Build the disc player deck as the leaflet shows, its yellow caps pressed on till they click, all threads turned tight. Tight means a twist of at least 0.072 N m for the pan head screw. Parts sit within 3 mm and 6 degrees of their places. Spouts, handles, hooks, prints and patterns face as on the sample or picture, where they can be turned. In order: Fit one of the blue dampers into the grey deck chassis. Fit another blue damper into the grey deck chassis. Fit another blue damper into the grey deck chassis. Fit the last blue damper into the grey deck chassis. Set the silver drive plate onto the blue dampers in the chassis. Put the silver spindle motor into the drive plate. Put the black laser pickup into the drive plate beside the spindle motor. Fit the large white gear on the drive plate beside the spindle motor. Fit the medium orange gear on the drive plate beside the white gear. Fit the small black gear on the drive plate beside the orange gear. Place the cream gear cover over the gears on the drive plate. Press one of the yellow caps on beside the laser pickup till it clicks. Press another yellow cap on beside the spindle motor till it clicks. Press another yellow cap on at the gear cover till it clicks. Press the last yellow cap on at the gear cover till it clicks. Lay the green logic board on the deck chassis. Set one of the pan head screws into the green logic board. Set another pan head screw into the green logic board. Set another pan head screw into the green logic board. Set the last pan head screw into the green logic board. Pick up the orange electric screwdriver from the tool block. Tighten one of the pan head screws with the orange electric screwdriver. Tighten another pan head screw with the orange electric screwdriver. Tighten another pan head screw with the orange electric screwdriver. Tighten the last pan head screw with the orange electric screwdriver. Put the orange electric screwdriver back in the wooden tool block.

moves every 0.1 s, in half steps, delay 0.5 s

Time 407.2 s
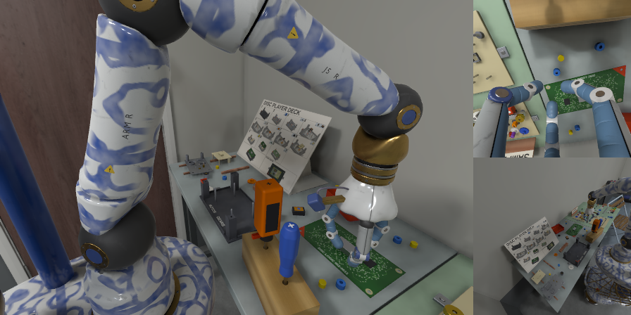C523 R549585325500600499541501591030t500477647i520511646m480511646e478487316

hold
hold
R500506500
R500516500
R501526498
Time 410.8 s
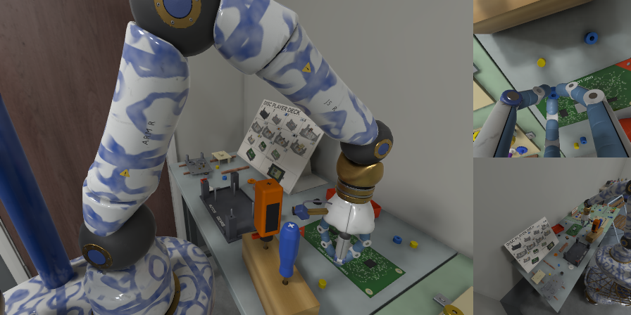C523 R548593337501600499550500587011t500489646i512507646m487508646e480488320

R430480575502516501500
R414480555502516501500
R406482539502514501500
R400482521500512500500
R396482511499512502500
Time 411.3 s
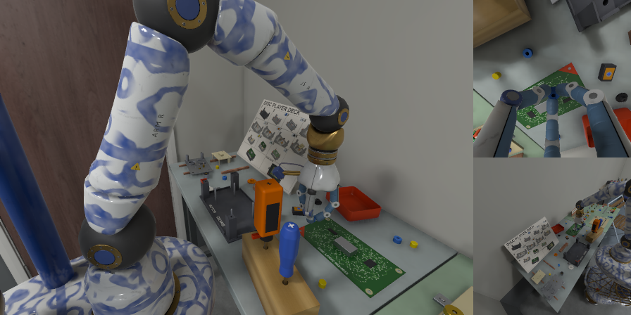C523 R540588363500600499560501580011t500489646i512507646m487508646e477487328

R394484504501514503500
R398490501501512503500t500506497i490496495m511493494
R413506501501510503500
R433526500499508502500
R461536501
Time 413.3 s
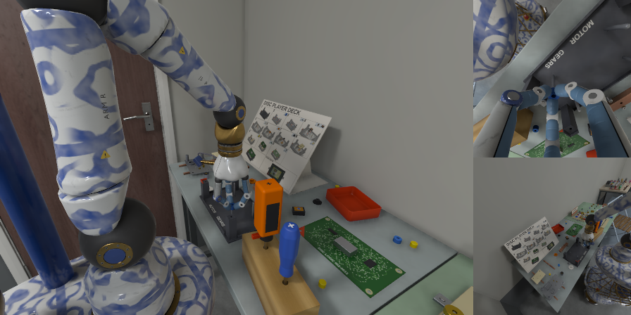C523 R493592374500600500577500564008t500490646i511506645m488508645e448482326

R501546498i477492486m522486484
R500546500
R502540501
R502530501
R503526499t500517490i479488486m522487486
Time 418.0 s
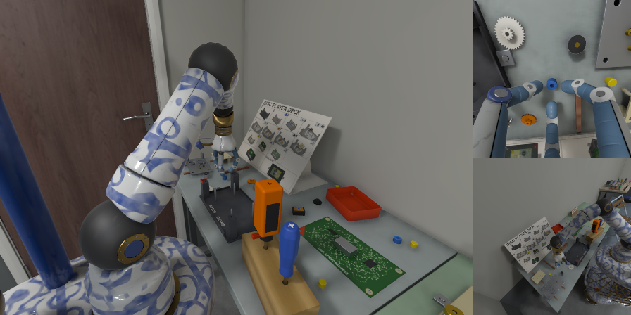C523 R486602442500600500522500597031t500476646i520511646m480512646e485507368

Rt500502500i498499500m502499500
Rt500505500i496498500m504498500
Ri496498500
Rt500505500i496498500m504497500
Rt500505500i496498500m504497500
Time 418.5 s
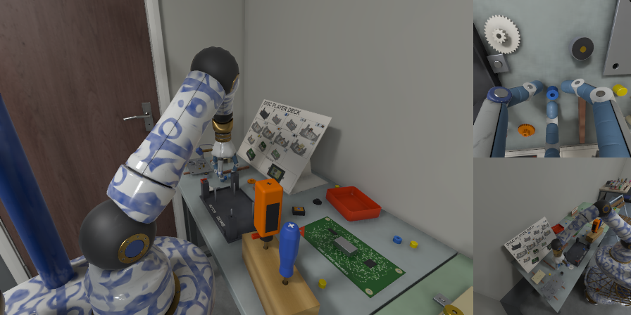C523 R486606442500600500523500597030t500477646i520511646m480512646e486508369

Ri496498500m504497500
Rt500505500i496498500m504498500
Rt500505500i496497500m504498500
Rt500502499i497498498m503498498
Rt500504497i493496496m507495496
Rt500507495i489494493m511493493
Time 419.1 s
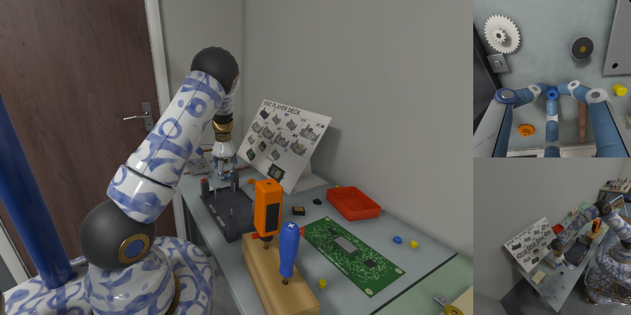C523 R486606442500600500523500597016t500485646i514508647m486508647e486508369

Rt500508496m511494494
hold
hold
R500482500i491495496
R501462498
R503434488
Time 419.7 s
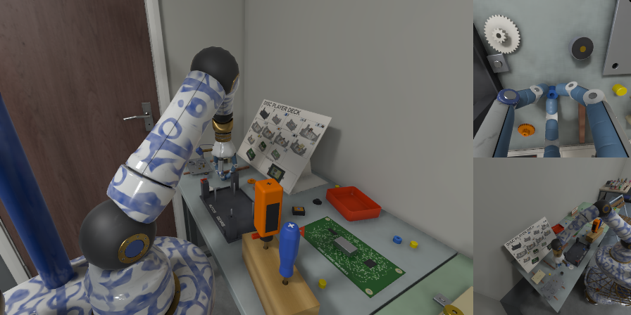C523 R486606442500600500523500597012t500487646i512507646m487507646e486508369

R508418475e493466458
R514418450
R522432425497498501500
R527456407
R529482399
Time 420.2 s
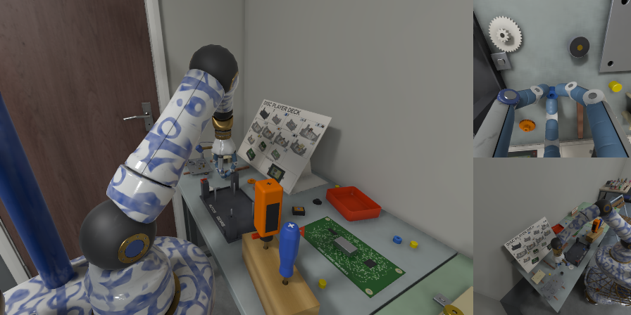C523 R486601442500600500523500597011t500487646i512507646m487507646e484505366

R529502404
R524514417
R517524444
R510528472
R504520491
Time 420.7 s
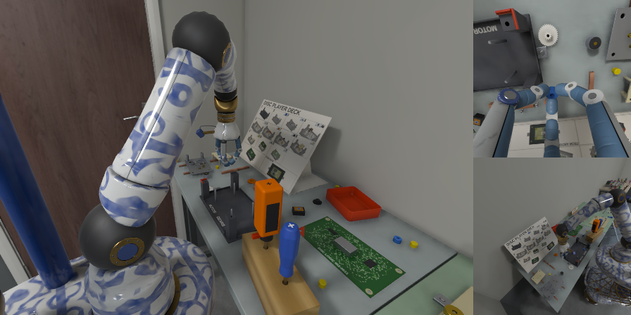C523 R491585425500600500522500598011t500487646i512507646m487507646e480492347

hold
hold
hold
R500508500501502498500t500508496i488494494m513493493
R500516500t500514492i481490488m520489487
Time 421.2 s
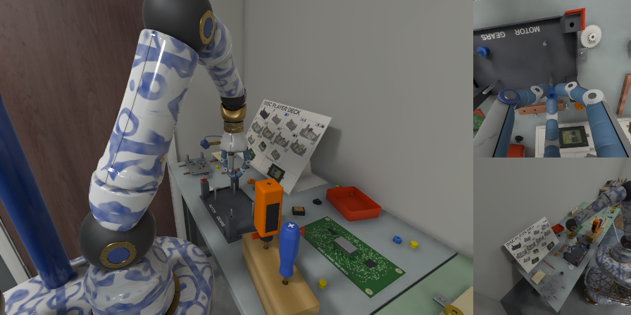C523 R495589409499600500522500598011t500487646i512507646m487507646e477489340

R500522500503500499500t500517490i479489485m523487484
R500522500t500516491
R500524500
R502532501i481491488
R502542501
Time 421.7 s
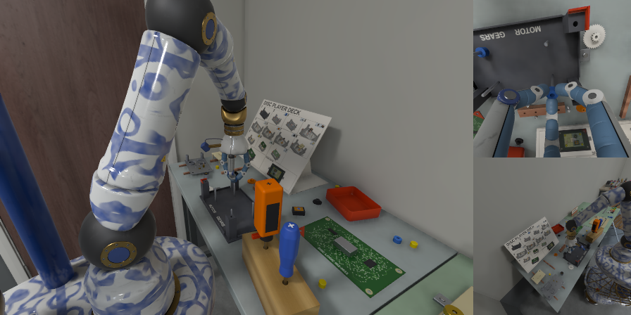C523 R495591409500600500522500597011t500487646i512506646m487507646e477489341

R502548501
R502550501
R500546500
R501540498
R500532500
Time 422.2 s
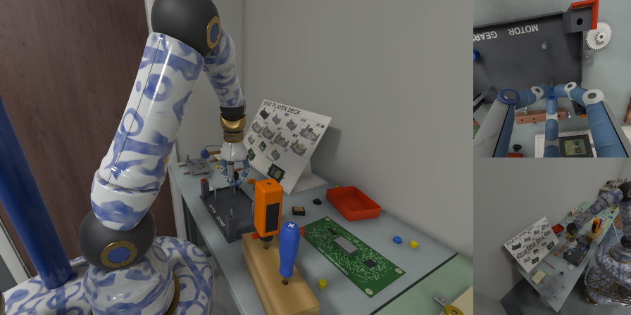C523 R495597410500600501522499598009t500488645i511506644m488506646e480491343

R502526501t500516491i479488486
R502524501t500512494i484491490m517490490
R502512501t500504498i494497497m506496497
R502502501t500499500i500500501m500500501e508504497
R502500501t500499500i501501500m499501500
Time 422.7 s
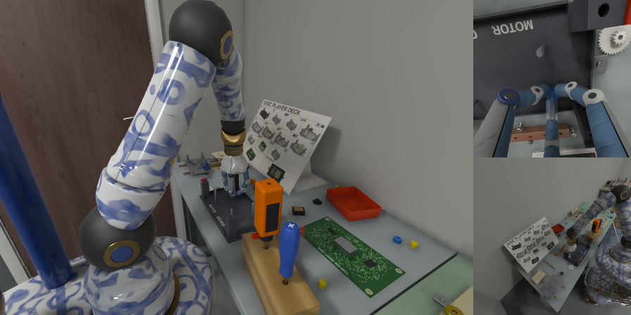C523 R495606409501600501522499598010t500488645i511506645m488507645e483493346

Rt500499500i501501500m499501500
Rt500499500i501501500m499501500
Ri501501500m499501500
R501500498m499501500
hold
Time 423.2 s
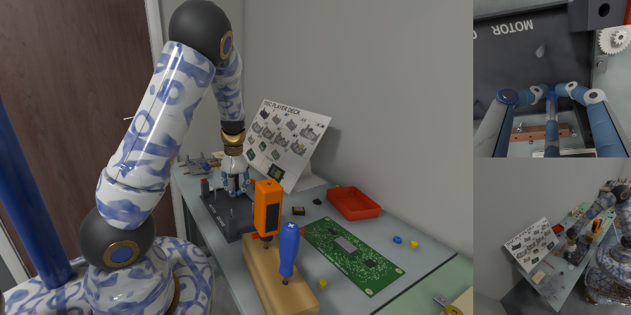C523 R495605410500600501522499598013t500486645i513506646m486507646e483494345

R500498500
R500482500
R500462500
R503434497
R514416493t500498501i501501501m499500501
R543428479500498500500t500497501i502502501m499501501
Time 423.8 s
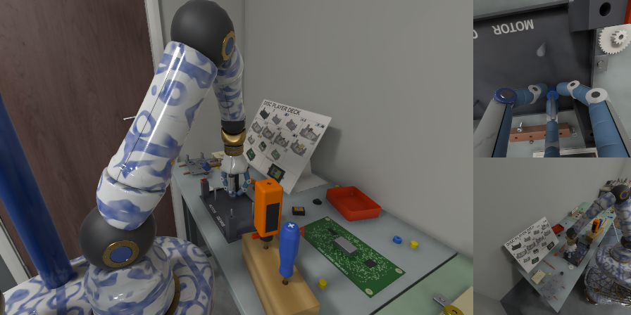C523 R495606409500600501522499598017t500485645i515508645m485509645e484493345

R574458462t500494501i504503501m497502501
R596484451498496499500t500494501i505503501m496502501
R601500449498496499500m496502500
R603508450
R603508450501496498500t500499500
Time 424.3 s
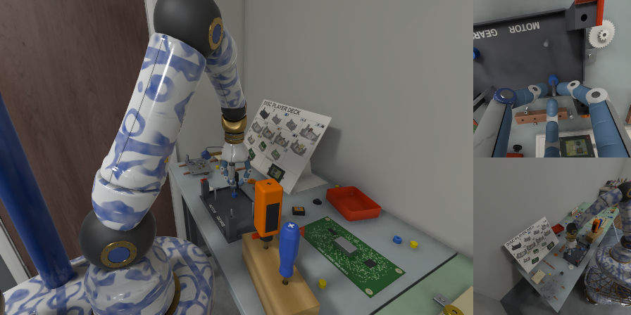C523 R497591408501600501522499598018t500484645i515508646m484509646e477489338

R602508447
R602508447499496497500e547522476
R602508447499496497500
R601508449
R601508449501496498500
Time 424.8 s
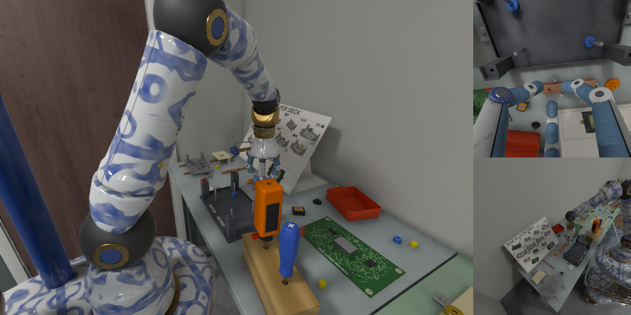C523 R522589396500600501519499598030t500477647i520511647m480512646e484491333

R601508449501496498500
R602508447499496497500
R601506449500496496500
R601508449
R599508448499496497500
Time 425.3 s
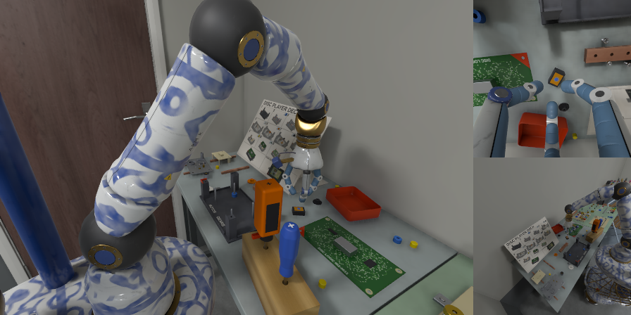C523 R549591382501600501516499599030t500477646i520512647m480512646e497498327

R601510449499496497500
R598512452
R587518456501498498500
R573524465501496498500
R548530479
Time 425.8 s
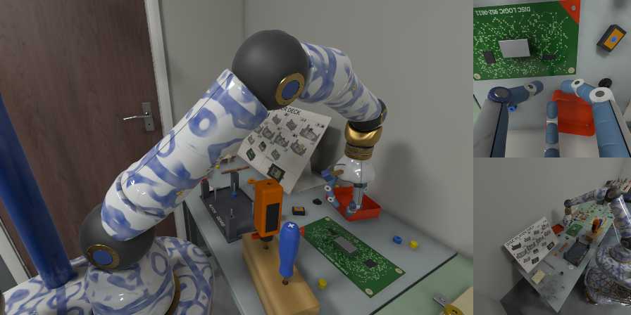C523 R575593368502600501512499599030t500477646i520512647m480512646e510509324

R526530489
R510520496
R503508499499500497500
hold
hold
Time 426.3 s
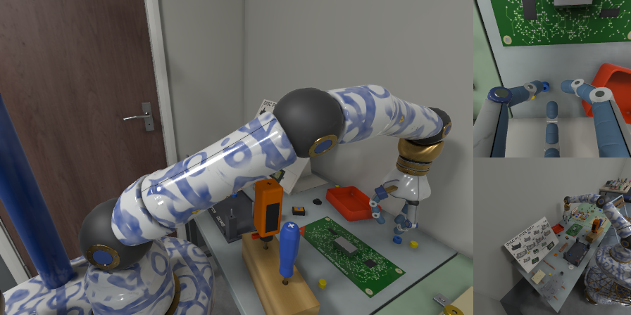C523 R598598357502600502509498600030t500477646i520512647m480512646e522526325

hold
hold
R501510503
R502522505503500499500
R502528505
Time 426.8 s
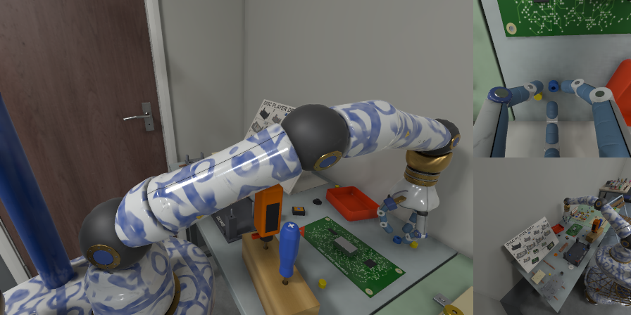C523 R599601356503600501509499600030t500477646i520512647m480512646e523527325

R499522502
R500514500
hold
hold
Rt500503500i497498500m502499500
Rt500505500i495497500m504498500
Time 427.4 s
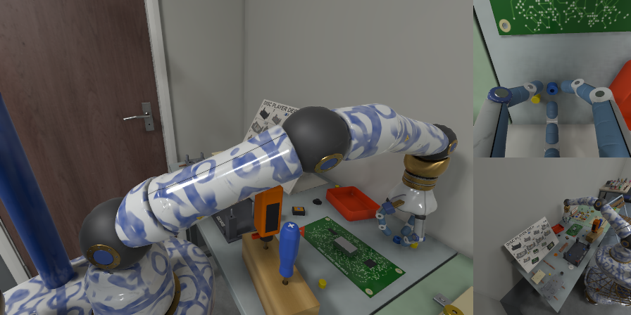C523 R600605357504600502509498600030t500477646i520512647m480512646e524529325

hold
Rt500505500i495497499m504498500
Rt500505500i495497499m504498500
Rt500505500i495497500m504498500
Rt500505500i496498500m504498500
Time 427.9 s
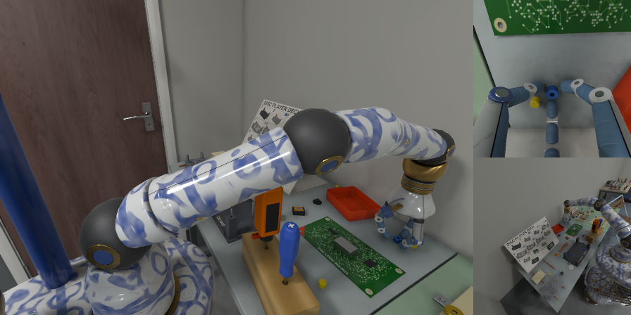C523 R600607357504600502509497600026t500479646i518510647m481511646e524529325

Rt500501499i499499499m501499499
Rt500504498i495497497m505497497
Rt500507496i491495494m509494495
Rt500509496i489494494m511494495
Rt500508496m510494495
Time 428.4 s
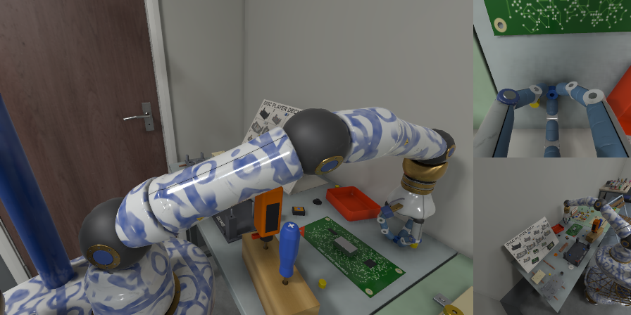C523 R600606357504600502509497600015t500485647i513507647m485509647e524529325

hold
hold
R500482500e500498496
R495464502
R478446506500502500500
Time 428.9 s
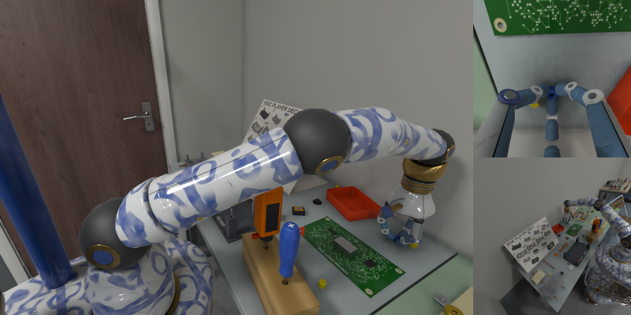C523 R600607357504600502509497600012t500486646i512507646m487508646e524529325

R455436514500504500500
R427448520499506502500
R406468524499508502500
R398482527499510502500
R393484527500510504500
